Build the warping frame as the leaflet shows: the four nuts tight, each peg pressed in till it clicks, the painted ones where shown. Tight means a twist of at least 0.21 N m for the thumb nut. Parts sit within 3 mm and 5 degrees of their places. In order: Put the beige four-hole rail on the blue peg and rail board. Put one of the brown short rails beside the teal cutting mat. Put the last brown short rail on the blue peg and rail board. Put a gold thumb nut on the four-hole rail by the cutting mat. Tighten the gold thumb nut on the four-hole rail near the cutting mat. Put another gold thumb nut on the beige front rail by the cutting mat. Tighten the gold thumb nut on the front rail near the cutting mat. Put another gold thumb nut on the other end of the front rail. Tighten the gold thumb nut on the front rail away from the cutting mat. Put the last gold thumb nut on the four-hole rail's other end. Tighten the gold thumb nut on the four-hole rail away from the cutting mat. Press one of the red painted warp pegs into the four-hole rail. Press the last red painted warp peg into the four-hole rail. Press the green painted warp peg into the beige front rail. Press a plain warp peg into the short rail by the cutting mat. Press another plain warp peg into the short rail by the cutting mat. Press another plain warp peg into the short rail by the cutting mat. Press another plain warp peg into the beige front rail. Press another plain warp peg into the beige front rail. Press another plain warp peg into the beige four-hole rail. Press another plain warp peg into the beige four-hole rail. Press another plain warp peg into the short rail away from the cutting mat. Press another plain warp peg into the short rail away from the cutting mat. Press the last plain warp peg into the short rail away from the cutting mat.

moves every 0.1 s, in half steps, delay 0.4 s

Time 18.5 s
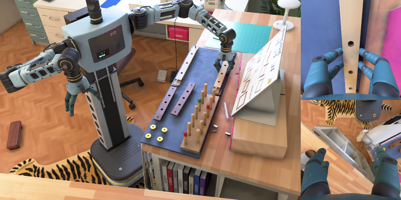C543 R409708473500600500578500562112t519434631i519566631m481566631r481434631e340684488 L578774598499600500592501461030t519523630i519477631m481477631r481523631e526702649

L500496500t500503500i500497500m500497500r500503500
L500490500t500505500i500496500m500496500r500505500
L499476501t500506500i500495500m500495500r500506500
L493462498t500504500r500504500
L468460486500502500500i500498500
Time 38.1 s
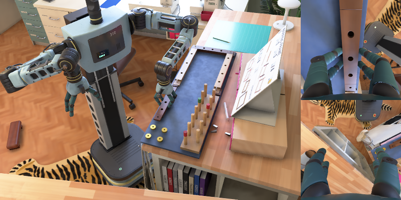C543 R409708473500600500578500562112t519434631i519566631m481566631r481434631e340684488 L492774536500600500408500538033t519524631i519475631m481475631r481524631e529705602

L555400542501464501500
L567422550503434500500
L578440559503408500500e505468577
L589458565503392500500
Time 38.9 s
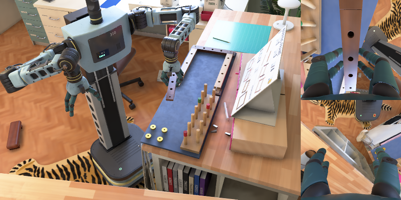C543 R409708473500600500578500562112t519434631i519566631m481566631r481434631e340684488 L504745545500600499400500509030t519522630i519476631m481477631r481523631e531695617

L597542571503386500500
L583562562501406499500
L570580553501432499500
L551594541500462497500
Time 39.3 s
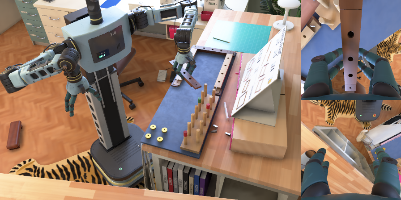C543 R409708473500600500578500562112t519434631i519566631m481566631r481434631e340685488 L521742556500600499415499448030t519522630i519476631m481477631r481523631e531695633

L535598530
L520584519
L509564510e501502499
L504540504500498500500
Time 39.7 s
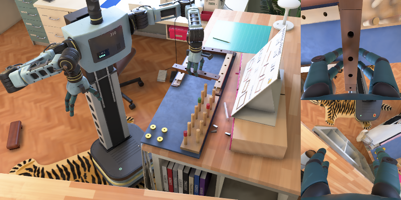C543 R409708473500600500578500562112t519434631i519566631m481566631r481434631e340685488 L535751566499600500454499411030t519522630i519476631m481477631r481523631e528698643

hold
L499508501
hold
hold
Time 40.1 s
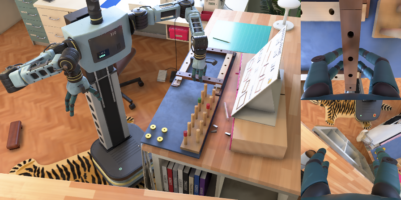C543 R409708473500600500578500562112t519434631i519566631m481566631r481434631e340685488 L540764570500600500461500408030t519522630i519476631m481477631r481523631e527700645

hold
hold
hold
L496500501
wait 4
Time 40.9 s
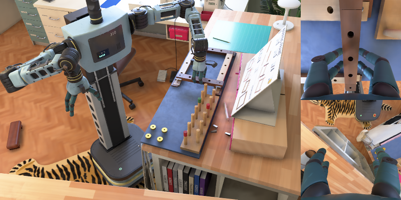C543 R409708473500600500578500562112t519434631i519566631m481566631r481434631e340684488 L540767570500600500462500408030t519522630i519476631m481477631r481523631e528700645

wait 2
L497502500
L493502495
L490502492
L488502492500502497500
L488502492
L486504491
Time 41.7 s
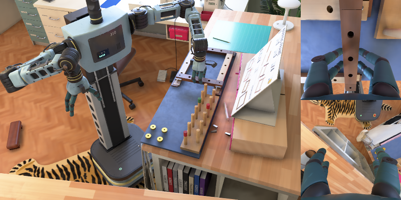C543 R409708473500600500578500562112t519434631i519566631m481566631r481434631e340684488 L539766570500600500462500408030t519522630i519476631m481477631r481523631e528700645

L486504491
L486504491
L486502491
L488504492
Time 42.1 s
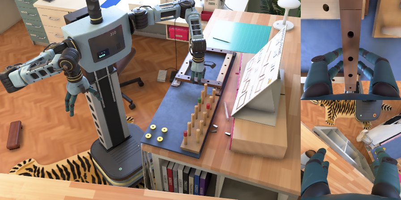C543 R409708473500600500578500562112t519434631i519566631m481566631r481434631e340684488 L538767569501600500461500408030t519522630i519476631m481477631r481523631e528700644

L492506494
L494512497501500499500
L497514500
L499516501
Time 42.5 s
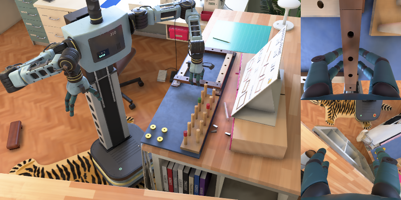C543 R409708473500600500578500562112t519434631i519566631m481566631r481434631e340684488 L536767567501600500461500408030t519522630i519476631m481477631r481523631e528700642

L499516501
L497516500
L497516500
L499516499
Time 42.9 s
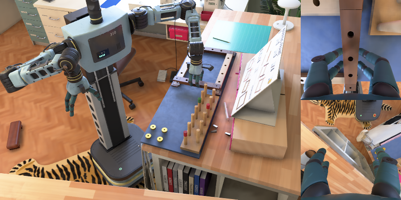C543 R409708473500600500578500562112t519434631i519566631m481566631r481434631e340684488 L535769566501600501461501408030t519522630i519476631m481477631r481523631e529701641

L500516500
L499516501
L499516501
L499516501
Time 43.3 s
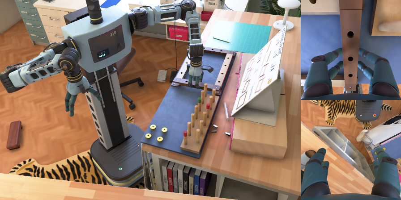C543 R409708473500600500578500562112t519434631i519566631m481566631r481434631e340684488 L535771566501600501461501408030t519522630i519476631m481476631r481523631e529701640

L500514503
L499500501
hold
hold
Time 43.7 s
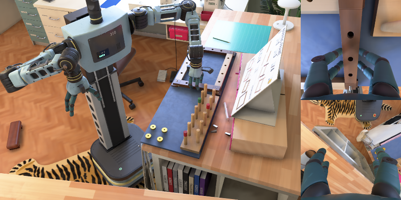C543 R409708473500600500578500562112t519434631i519566631m481566631r481434631e340684488 L535773566502600500461501408030t519522630i519476631m481476631r481523631e529702640

hold
L499502501
hold
L499502501
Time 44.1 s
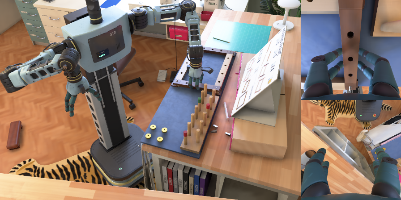C543 R409708473500600500578500562112t519434631i519566631m481566631r481434631e340684488 L535773566502600500461501408030t519522630i519476631m481476631r481523631e529702640

L496500501500500503500
L494500503
hold
L494502500500500503500
L496504501
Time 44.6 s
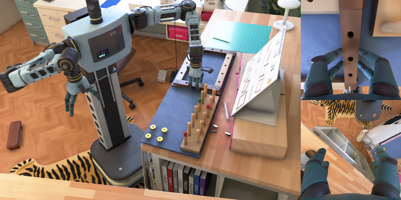C543 R409708473500600500578500562112t519434631i519566631m481566631r481434631e340684488 L535773566502600500461501408030t519522630i519476631m481476631r481523631e529702640

L496506501
L496508501
L499508501
L499508501
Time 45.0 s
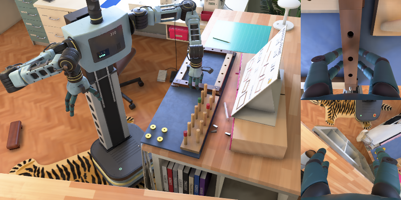C543 R410708473500600500578500562112t519434631i519566631m481566631r481434631e340684488 L535773566501600500461501408030t519522630i519476631m481476631r481523631e529702640

L499508501
Lt500486496i500526490
hold
hold
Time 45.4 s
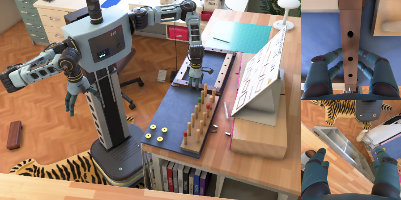C543 R410708473500600500578500562112t519434631i519566631m481566631r481434631e340684488 L535774566500600500461500408030t519522630i519476631m481476631r481523631e529702640

Lt500492498i500514496m500514496r500487496
L499502501t500499500i500499500m500499500r500499500
L499496501t500502500i500498500m500498500r500502500
L499490501t500504500i500496500m500496500r500504500
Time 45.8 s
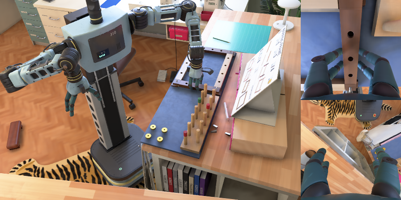C543 R409708473500600500578500562112t519434631i519566631m481566631r481434631e340684488 L535774566500600500461500408030t519523630i519476631m481476631r481523631e529702640

L500476503t500504500i500496500m500496500r500504500
L497462500500494500500t500500499i500500499m500500499r500500499
L488462490500472500500t500502500i500499500m500498500r500502500
L474468475500444500500m500499500
L456476448500420500500
L437484428500406500500
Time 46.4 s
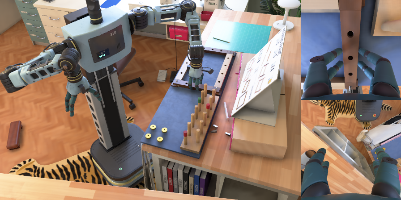C543 R409708473500600500578500562112t519434631i519566631m481566631r481434631e340684488 L535773566500600500461500408038t519526631i519472631m481472631r481526631e529702640

L422490411500402500500e514494403
L414496403500402500500i500501500m500502500r500499500
L413498398499398501500i500501500m500501500r500501500
L416500398499392501500m500502500r500499500
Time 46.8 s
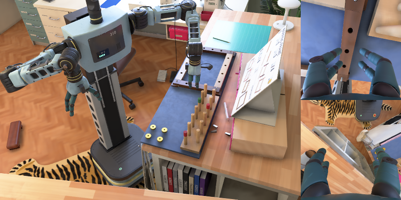C543 R409708473500600500578500562112t519434631i519566631m481566631r481434631e340684488 L532767563500600500484500401040t519528630i519472631m481471631r481528631e530701638

L423502397499386501500m500500499r500500501
L427502396499384501500i500501500m500501500r500499500
L434502392497382500500t500497500i500506499m500506499r500494499
L440502390497382500500t500501501i500501500m500500501r500499500e463498385
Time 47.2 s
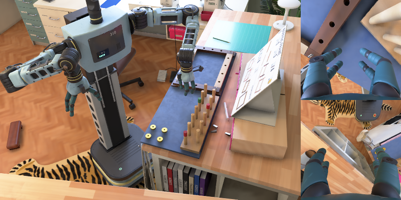C543 R409708473500600500578500562112t519434631i519566631m481566631r481434631e340684488 L519766547500600501538501408040t519528630i519472631m481472631r481528631e532701622

L446502387499382499500t500496500i500507499m500507499r500492499
L452500384499384499500t500500501i500498500m500498500r500502500
L456500378497390500500m500498500
L458502373497398500500t500501500i500497501
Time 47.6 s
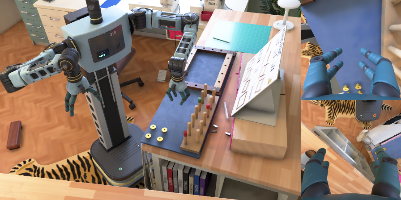C543 R409708473500600500578500562112t519434631i519566631m481566631r481434631e340684488 L508766530500600501586501448038t519528630i519473631m481474631r481527631e529703603

L462506375497402500500
L466508385497402497500t500499499r500500501
L473512408497404497500t500499500
L482516435497412497500
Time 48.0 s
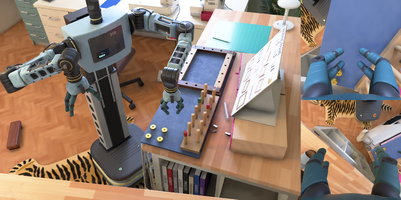C543 R409708473500600500578500562112t519434631i519566631m481566631r481434631e340684488 L500766511500600501599500510035t519527631i519475630m481475631r481525631e520704584

L489512464496438498500
L498508486
hold
hold
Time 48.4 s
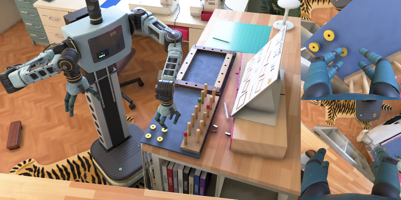C543 R409708473500600500578500562112t519434631i519566631m481566631r481434631e340684488 L494767492500600501580499560036t519526631i519474631m481474631r481526631e504706567

L501502501
hold
hold
hold
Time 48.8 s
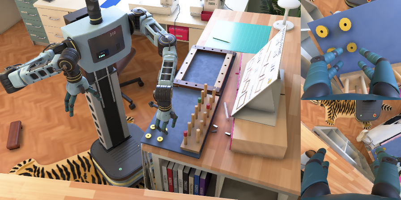C543 R409708473500600500578500562112t519434631i519566631m481566631r481434631e340684488 L492768487500600500561500579036t519526631i519474631m481474631r481526632e498706563

hold
hold
hold
hold
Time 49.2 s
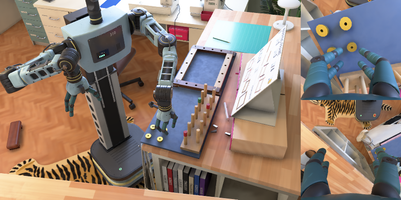C543 R409708473500600500578500562112t519434631i519566631m481566631r481434631e340684488 L492768487501600500561500579036t519526631i519474631m481474631r481526632e498706563

L503500506
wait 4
L500502503
hold
hold
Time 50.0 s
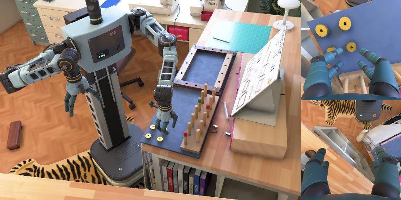C543 R409708473500600500578500562112t519434631i519566631m481566631r481434631e340684488 L493768487501600500561500579036t519526631i519474631m481474631r481526632e499706563

L501518504
L504532504501498501500
L504542504
L501540504t500494500i500507500m500505500r500493500
L500530503t500488500i500513500m500512500r500487500
L500518503t500488500i500513500r500487499
Lt500499500i500503500m500510500r500493499
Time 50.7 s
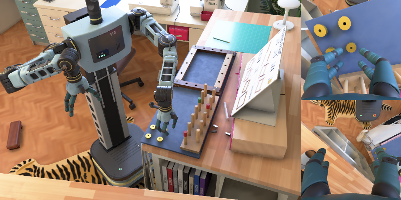C543 R409708473500600500578500562112t519434631i519566631m481566631r481434631e340684488 L493770487500600500561500579036t519526631i519474631m481474631r481526632e498707563

Lt500501499i500500499m500505500r500496500
L500500503t500495498i500507497m500502499r500497499
L503490506t500489497i500513496m500506497r500491497
L509464516499498499500t500485496i500519494m500512495r500486494
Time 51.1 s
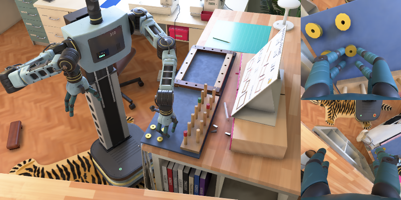C543 R409708473500600500578500562112t519434631i519566631m481566631r481434631e340684488 L493775487500600501560500580023t519519632i519480632m481482631r481516632e497710563

L517442533499496499500t500486495i500521492m500512494r500487493
L531436564500500500500i500522492m500508496r500491496
L548444591500506500500t500488496r500493497
L560460613501508501500
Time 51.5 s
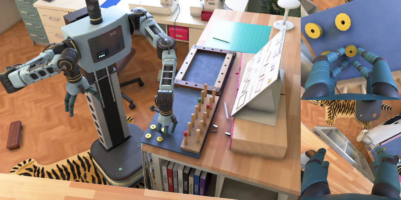C543 R409708473500600500578500562112t519434631i519566631m481566631r481434631e340684488 L493775487500600501560500580023t519519631i519480632m481487630r481512631e497710563

L566474626501510501500
L569486632
L569494635501502501500
L569498635501496501500
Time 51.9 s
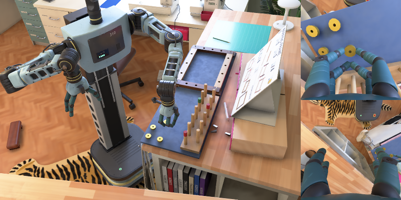C543 R409708473500600500578500562112t519434631i519566631m481566631r481434631e340684488 L497766495501600500560500580021t519517631i519479632m481493628r481505628e509705571

L569500635503492500500
L570502634504488502500
L569502632504484502500
L569502632501480501500
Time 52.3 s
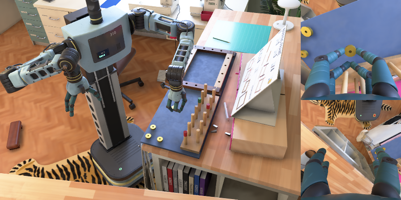C543 R409708473500600500578500562112t519434631i519566631m481566631r481434631e340684488 L507763512501600499563500577021t519517631i519480632m481493628r481505628e524703590

L570502631501474501500
L573502631503470500500
L575502629503466500500
L576502628503462500500
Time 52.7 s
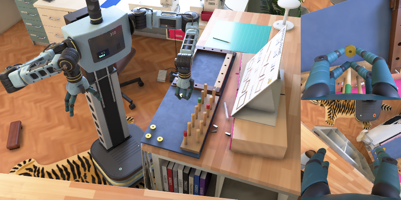C543 R409708473500600500578500562112t519434631i519566631m481566631r481434631e340684488 L519762535500600499559501581021t519517631i519480632m481493628r481505628e531703611

L578502627501458501500
L580502627501454501500
L582502626503452500500
L584502621501450499500
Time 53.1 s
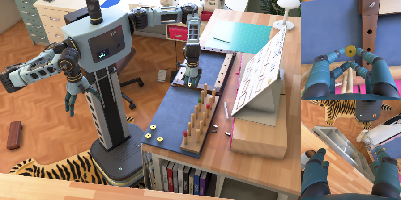C543 R409708473500600500578500562112t519434631i519566631m481566631r481434631e340684488 L531762556500600499546501589021t519517631i519480632m481493628r481505628e531702633

L585502620501448499500
L587502619501448499500
L588500617501448499500
L589500616501446499500
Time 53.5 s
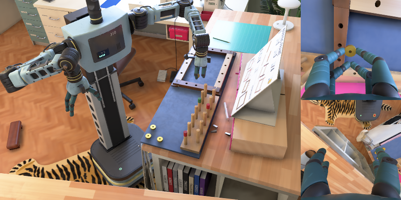C543 R409708473500600500578500562112t519434631i519566631m481566631r481434631e340684488 L544762576499600499523501597021t519517631i519480632m481493628r481505628e525700650

L590500613500446500500
L592502613500446500500
L592500613501446499500
L592500613501444499500
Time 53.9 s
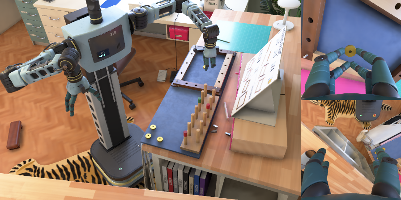C543 R409708473500600500578500562112t519434631i519566631m481566631r481434631e340684488 L558762595500600499494500600021t519517631i519480632m481493628r481505628e519699661

L591502612501444499500
L590502613501442499500
L590504610501440499500
L584506604501440499500
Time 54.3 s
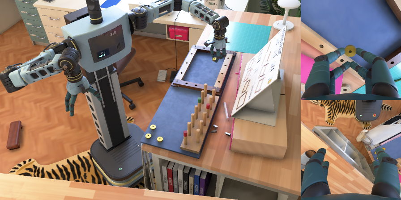C543 R409708473500600500578500562112t519434631i519566631m481566631r481434631e340684488 L573762613499600499465501594021t519517631i519480632m481493628r481505628e517698664

L576508596501444499500
L560512575503452497500
L543514553503462497500
L523512531
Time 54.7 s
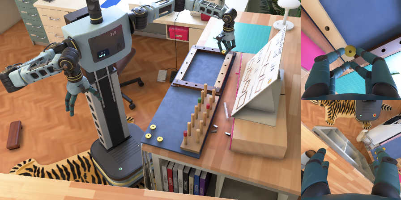C543 R410708473500600500578500562112t519434631i519566631m481566631r481434631e340684488 L588763631499600499437500578021t519517631i519480632m481493628r481505628e519698662

L511508515
L503504506501496499500
R496502501
hold
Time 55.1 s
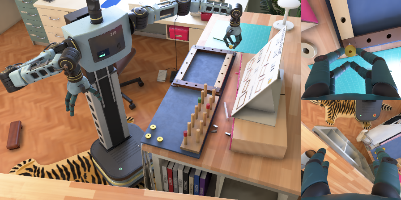C543 R410708473500600500578500562112t519434631i519566631m481566631r481434631e340684488 L599764645499600499418500557021t519517631i519480632m481493628r481505628e524701653

hold
hold
hold
hold
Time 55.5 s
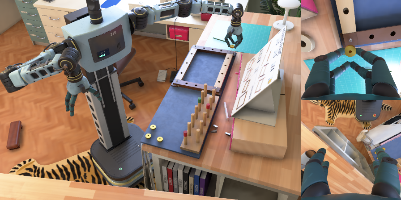C543 R410708473500600500578500562112t519434631i519566631m481566631r481434631e340684488 L600765647500600500415500552021t519517631i519480632m481493628r481505628e525702651

hold
hold
L494500497
hold
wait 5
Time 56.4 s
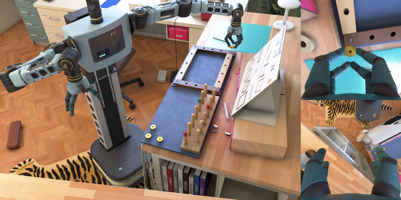C543 R410708473500600500578500562112t519434631i519566631m481566631r481434631e340684488 L600765646500600500415500553021t519517631i519480632m481493628r481505628e525702652

hold
L496502498499498499500
L493502495499494499500
L490504492499488499500
L488504490500486500500
L486504488500486500500
L486504488500486500500
L488504490500486500500
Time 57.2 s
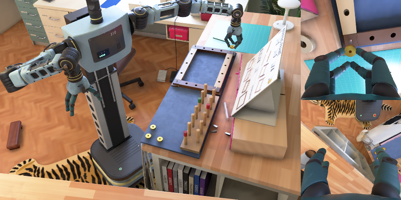C543 R410708473500600500578500562112t519434631i519566631m481566631r481434631e340684488 L600765646500600500414500552021t519517631i519480632m481493628r481505628e524702652

L489506491500488500500
L492508494
L494510497
L496514498
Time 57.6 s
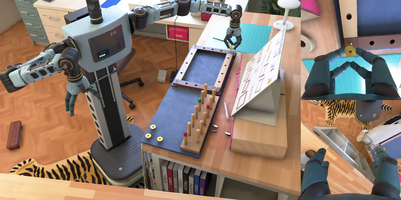C543 R410708473500600500578500562112t519434631i519566631m481566631r481434631e340684488 L598766644500600500411500545021t519517631i519480632m481493628r481505628e523701654

L496516498
L497516500
L497514500
hold
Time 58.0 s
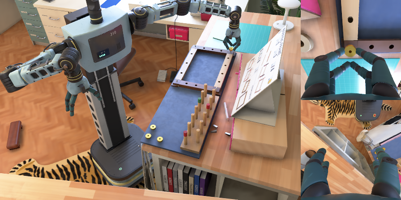C543 R410708473500600500578500562112t519434631i519566631m481566631r481434631e340684488 L598767643500600500408500540021t519517631i519480632m481493628r481505628e523701655

hold
hold
L504504496500550500500
L512504492500600500500t500486495i500524490m500509496r500491495
